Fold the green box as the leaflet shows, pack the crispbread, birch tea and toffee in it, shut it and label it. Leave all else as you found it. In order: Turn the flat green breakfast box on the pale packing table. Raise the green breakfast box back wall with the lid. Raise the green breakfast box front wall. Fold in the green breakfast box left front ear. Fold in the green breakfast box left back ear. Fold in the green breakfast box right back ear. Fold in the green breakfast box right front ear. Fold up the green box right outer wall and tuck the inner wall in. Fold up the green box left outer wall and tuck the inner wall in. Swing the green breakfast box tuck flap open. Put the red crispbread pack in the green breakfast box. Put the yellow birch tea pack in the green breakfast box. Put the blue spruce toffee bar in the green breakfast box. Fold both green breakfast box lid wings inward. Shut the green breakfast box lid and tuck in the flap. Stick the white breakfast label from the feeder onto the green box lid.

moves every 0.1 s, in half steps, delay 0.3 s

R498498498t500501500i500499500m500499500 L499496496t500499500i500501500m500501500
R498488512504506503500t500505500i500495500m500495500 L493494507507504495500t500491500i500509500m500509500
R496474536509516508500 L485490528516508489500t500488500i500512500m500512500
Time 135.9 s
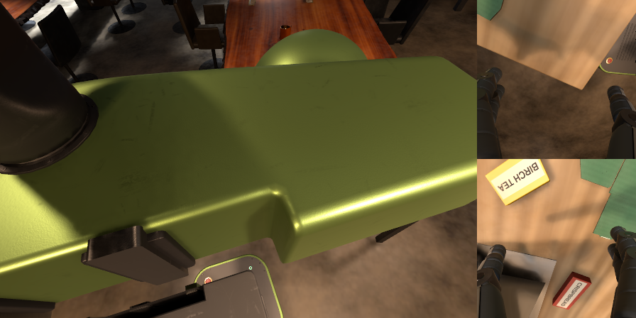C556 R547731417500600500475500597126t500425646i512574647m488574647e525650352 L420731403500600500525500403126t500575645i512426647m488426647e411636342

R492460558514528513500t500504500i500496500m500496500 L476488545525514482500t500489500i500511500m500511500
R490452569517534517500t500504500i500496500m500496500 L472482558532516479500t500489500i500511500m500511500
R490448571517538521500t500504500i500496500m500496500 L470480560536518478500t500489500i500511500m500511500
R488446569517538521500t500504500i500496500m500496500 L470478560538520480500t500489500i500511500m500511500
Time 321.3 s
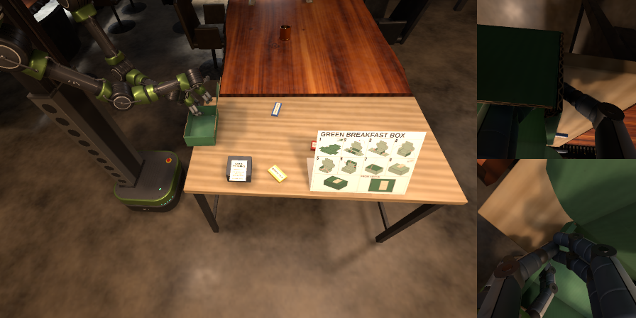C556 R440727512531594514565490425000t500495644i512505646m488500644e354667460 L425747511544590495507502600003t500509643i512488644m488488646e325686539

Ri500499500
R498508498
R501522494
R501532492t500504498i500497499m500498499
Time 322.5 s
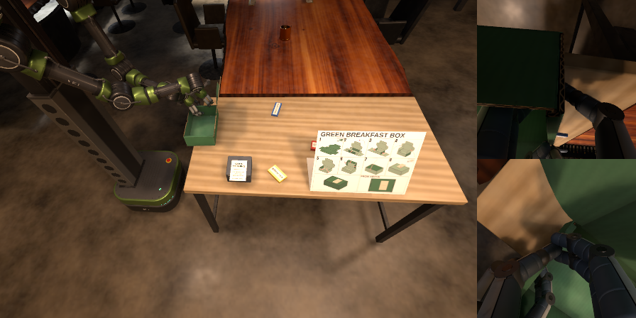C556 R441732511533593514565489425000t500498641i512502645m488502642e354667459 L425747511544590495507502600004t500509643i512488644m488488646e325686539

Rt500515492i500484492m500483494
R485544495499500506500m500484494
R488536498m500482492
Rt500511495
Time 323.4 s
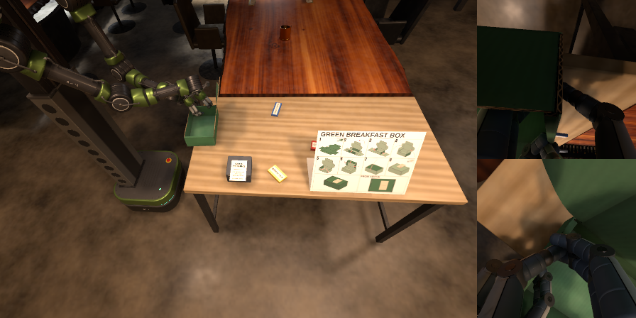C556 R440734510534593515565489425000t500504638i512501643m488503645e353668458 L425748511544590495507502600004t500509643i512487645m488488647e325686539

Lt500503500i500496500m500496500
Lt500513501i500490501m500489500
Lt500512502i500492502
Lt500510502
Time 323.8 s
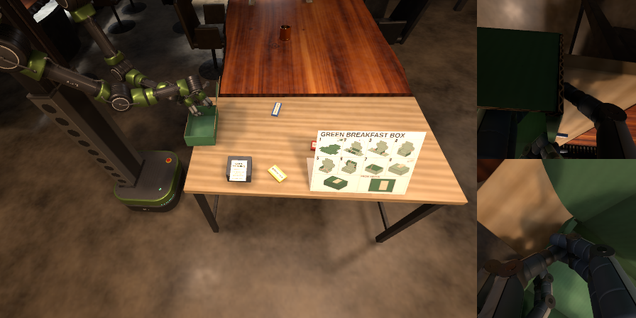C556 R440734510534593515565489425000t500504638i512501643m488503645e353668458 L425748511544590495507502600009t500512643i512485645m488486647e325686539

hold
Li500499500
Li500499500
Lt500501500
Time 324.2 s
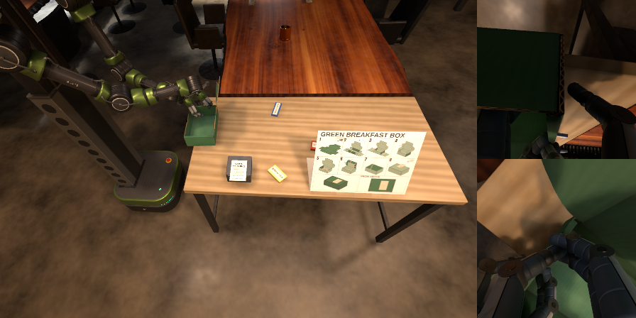C556 R440734510534593515565489425000t500504638i512501643m488503645e353668458 L425748511544590495507502600031t500524645i512476647m488475647e325686539

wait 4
L504502503
hold
hold
hold
R492520501i500489495m500482492 Lt500496500i500504500m500505500
R497504506t500499501i500499500m500494497 Li500505500m500506500
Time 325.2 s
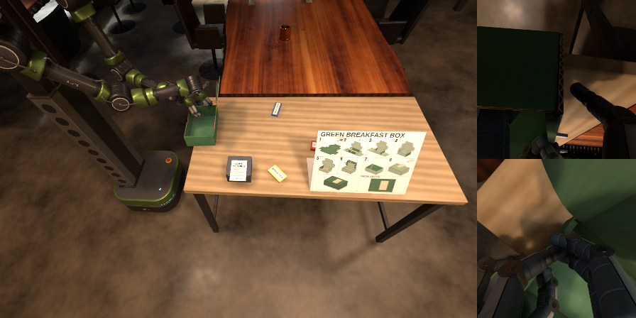C556 R440734510534593515565489425000t500504638i512501643m488503645e353668458 L425748512544590495507502600034t500526645i512475647m488475647e326686539

R501486508t500477506i500520503m500514501 Lt500495500i500505500m500506500
R504466511t500464507i500534504m500529502 Lt500495500i500505500m500506500
R502440512500496500500 Lt500496500i500505500m500506500
R495420515503492496500t500473503i500521501m500522500 Lt500500501i500505500m500506500
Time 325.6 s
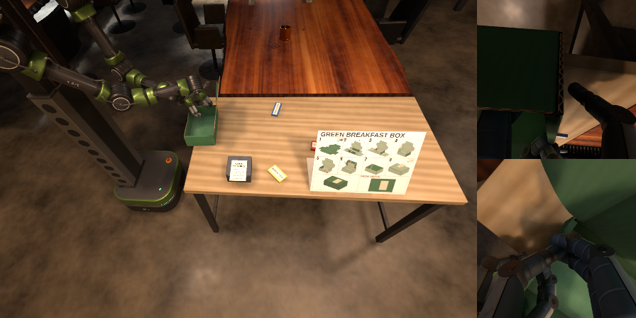C556 R440734510532594514565489425000t500503639i512501643m488503645e353668459 L426748512544590495507502600027t500523645i512479647m488479647e326686539

R487408528506482491500t500485500 Lt500501500i500505500m500506500
R481408539508472487500t500493500 Li500505500m500506500
R480412545511464484500t500498500 L498500498i500505500m500506500
R482414537512460480500m500501500 L500500498500498498500i500505500m500506500
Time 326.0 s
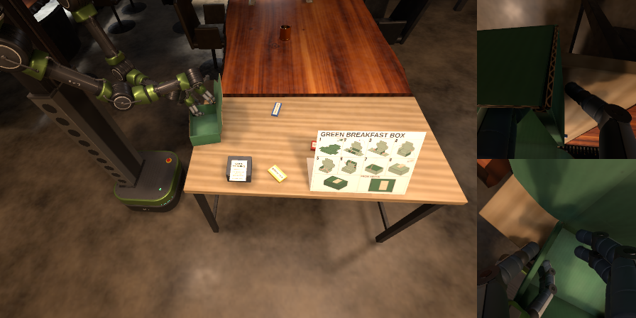C556 R440722513533593517568489428053t500464646i512535647m488533647e353668459 L426748512544590495507502600017t500520646i512485647m488487647e325686539

R484418522512460478500t500501500 Li500505500m500506499
R489422502514462474500 L498500498i500505500
R497430479515464472500 L498500498502500500500i500503500m500501500
R505438460513466470500 Lt500496499i500502499m500503499
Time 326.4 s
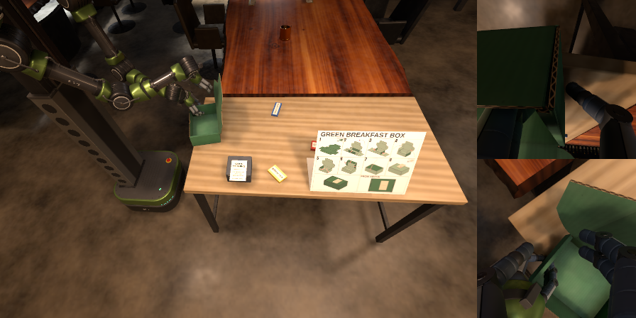C556 R438707520538588530581485443057t500462646i512536647m488536646e352669460 L426748512545589496506502600011t500521645i512491647m488494647e325686539

R512448443512470467500 L498500498
R515454432510472465500 L498500498500498498500i500502499
R517464424508474463500 L498500498
R517470420505474460500 L498500498
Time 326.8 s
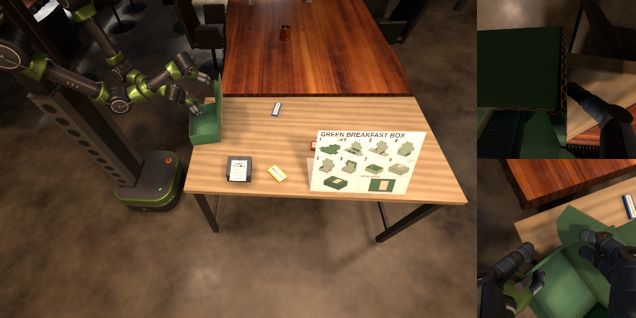C556 R438696516544578545587474459056t500463646i512536647m488536646e350671456 L426748511544590496506501600008t500519645i512493647m488496646e326686539

R517474420501476460500 L498500498i500502499
R515478421499478459500 L498500498
R513482425497478459500
R511486425495478459500 L498502498502498500500
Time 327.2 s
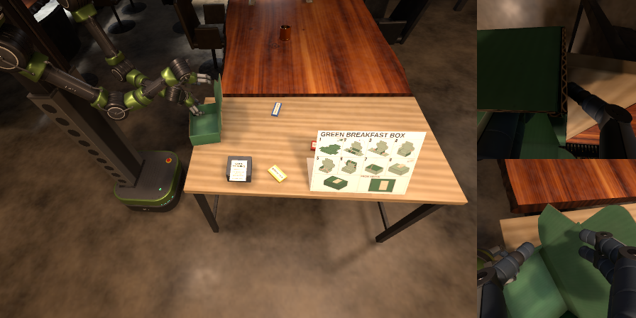C556 R441691504552566554585458469056t500463646i512536647m488536646e348673451 L426748511545589497505501600008t500519645i512493647m488496646e326686539

R508486426491480458500
R507490424489482458500
R506490418487484457500 L498500500500500500500
R505492410487486457500
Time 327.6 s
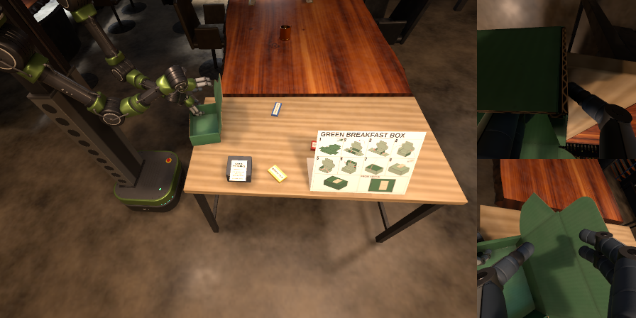C556 R444687492559554560576438481056t500463646i512536647m488536646e345676445 L426748511545589498505500600007t500519645i512493646m488496646e326686539

R505492397487490457500
R505492385487496459500
R504490381490502462500
R503492387491506466500
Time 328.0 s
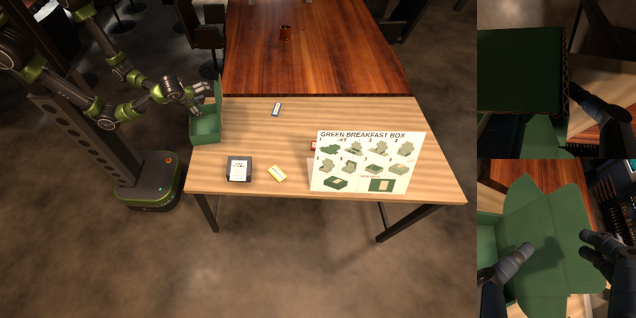C556 R446685475566541563557418494056t500463646i512536647m488536646e338679438 L426748511545589498505500600007t500519645i512493646m488496646e326686538

R501494421496506477500
R499496459
R500496488499502496500
hold
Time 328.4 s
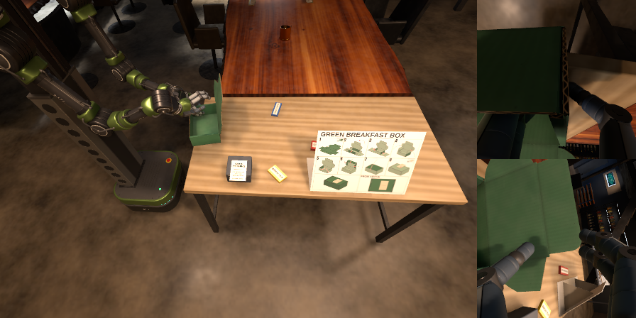C556 R447684456574531560540408498056t500463646i512536647m488536646e332682434 L426748511545589498505500600007t500519645i512493646m488496646e326686538

R498500502
hold
R512500510501496506500 Lt500492497i500505498m500506497
R538500525500490514500 Lt500484494i500511495m500512494
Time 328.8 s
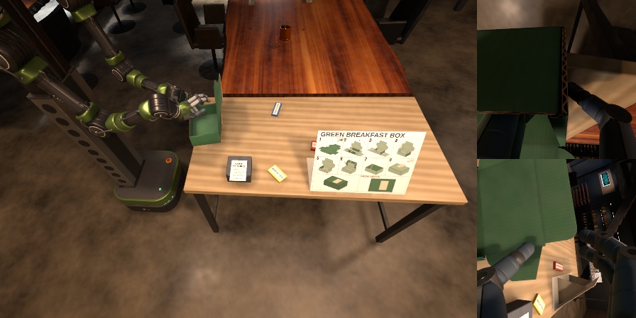C556 R447684455575530559538408498056t500463646i512536647m488536646e332682433 L426748511545589498505500600007t500519645i512493646m488496646e326686538

R564500539500482524500 Lt500477490i500516492m500518491
R579502548499478530500 Li500516492m500517491
R579508548501478533500 Lt500479490i500517492m500518490
R566520539501480531500
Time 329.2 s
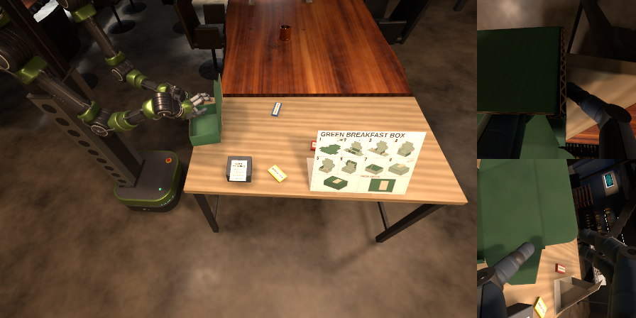C556 R452684458570534563544410500056t500463646i512536647m488536646e340678433 L426748511545589498505500600004t500517644i512494646m488497646e326686538

R544532528503484521500
R520538513501490504500
R501534506502496486500
R488526502501502470500i500494500
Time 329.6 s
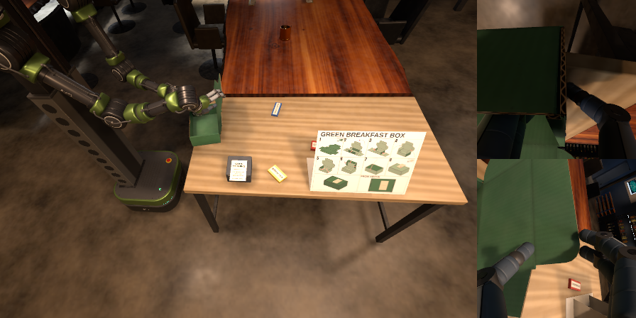C556 R463687464556544570558419505056t500463646i512536647m488536646e356669433 L426748511545589498505500600003t500516644i512494646m488497646e326686538

R482518501501504460500i500489500
R480512501502506454500i500485499
R480512501502504452500i500482499m500496500
R480514501504500450500t500503500i500493500m500497500
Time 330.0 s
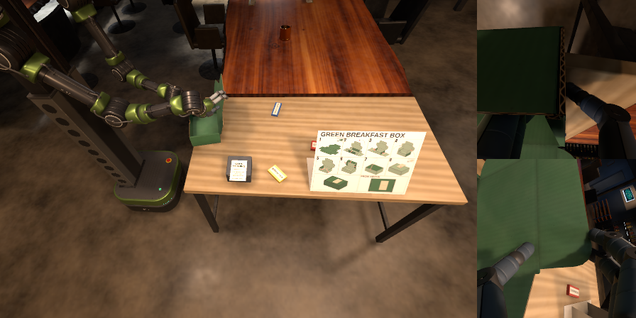C556 R465691465558538572550414505063t500463646i512547647m488538646e357667433 L426748511545589498505500600003t500516644i512494646m488497646e326686538

R480516501504496450500t500513498i500489500m500490499
R480516499504494450500t500522494i500482499m500482497
R480516499504492450500t500524493i500477498m500478496
R478520498504492450500t500511497i500482499m500483497
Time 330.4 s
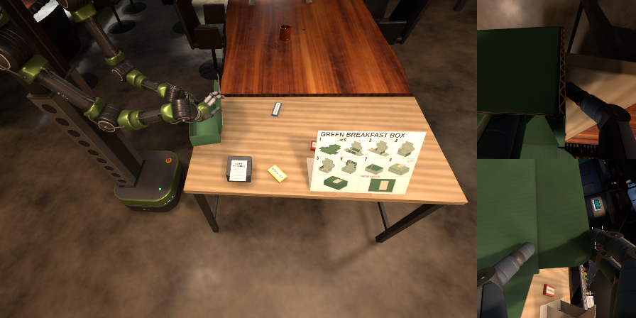C556 R462692465567516573521402502061t500466645i512548646m488539647e343677434 L426748511545589498505500600003t500516644i512494646m488497646e326686538

R478526498504490452500t500497502i500489500m500491499
R478528498502490452500t500478506i500490500m500503501
R478528498502490452500t500479505m500506501
R478530498502492450500i500489500m500505501
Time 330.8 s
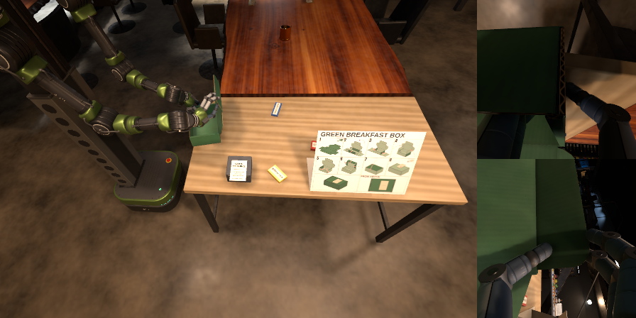C556 R460692465565497576496400499035t500486640i512543646m488532646e338679433 L426748511545589498505500600003t500516644i512494646m488497646e326686538

R478538498502492450500i500487499
R476550498502496452500i500485499
R476560498500498464500i500485499
R480566497499502484500i500487499m500497499
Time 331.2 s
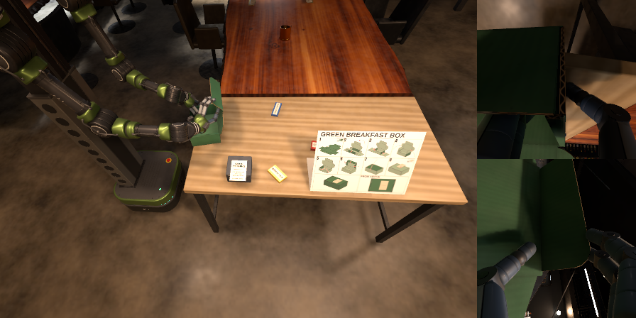C556 R456697465555476580465406495060t500464646i512543647m488538647e335681433 L426748511545589498505500600003t500516644i512494646m488497646e326686538

R488538498498502498500i500488499
R500488500i500489499m500497499
R510450502498502510500
R516438503498502522500i500493499m500498500
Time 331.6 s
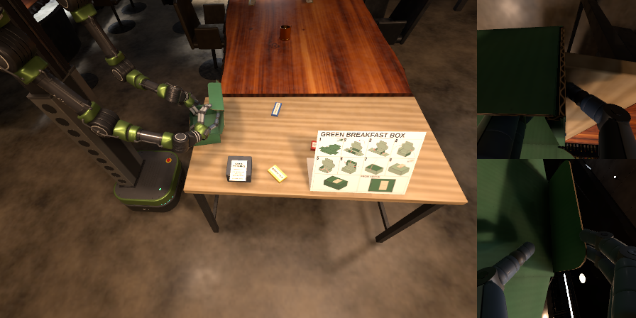C556 R453706464550468580453412494056t500463646i512535647m488538647e336680432 L426748511545589498505500600003t500516644i512494646m488497646e326686538

R513448504498504536500i500495499m500499500
R512462504497506542500i500497499
R506472499497506544500i500498499
R495478491497506542500i500500499
